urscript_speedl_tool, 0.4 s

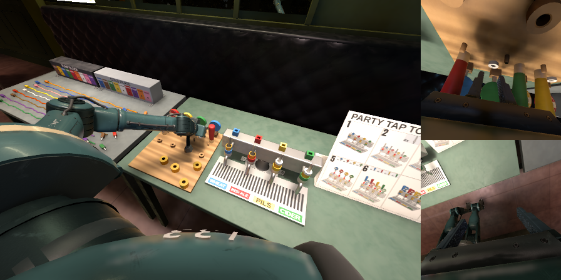R 460 203 -36, 0 100 0, 85 0 -52, 110. L -47 534 594, 26 71 66, -93 0 37, 31. Base. Head 32 45. Camera 586, 0 71 71, 100 0 0

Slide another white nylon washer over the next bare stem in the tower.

speedl(in_tool([0.000, 0.000, 0.000, 0.00, 0.00, 0.00]), a=5) # right
rq_move(0) # right
speedl(in_tool([0.036, 0.000, 0.037, 0.00, 0.00, 0.00]), a=5) # left
rq_move(184) # left
set_base([0.000, 0.000, 0.000])
set_head([0.00, 0.00])
